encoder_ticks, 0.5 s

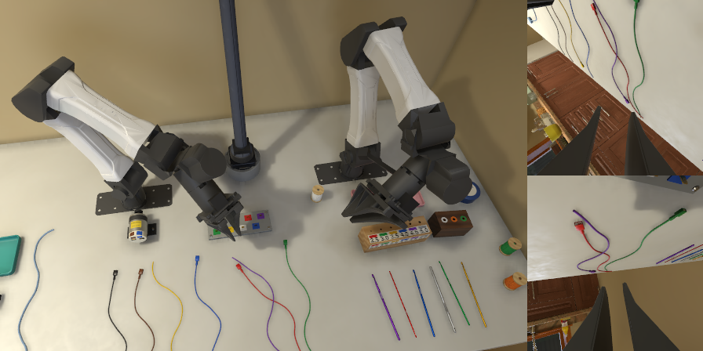R joints 60 -24 144 10 106 18, 248 -48 91, 62 50 -61, -58 81 7, 15. L joints -8 -25 128 53 41 -2, 274 201 159, 37 -71 -60, 24 69 -68, 26. Camera 601 -43 840, -55 9 -83, 16 99 1
2727,1770,3686,2163,3258,2255,15,1956,1769,3502,2650,2513,2027,26

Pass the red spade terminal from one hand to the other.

2674,1886,3565,2305,3213,2270,15,1956,1769,3502,2650,2513,2027,26
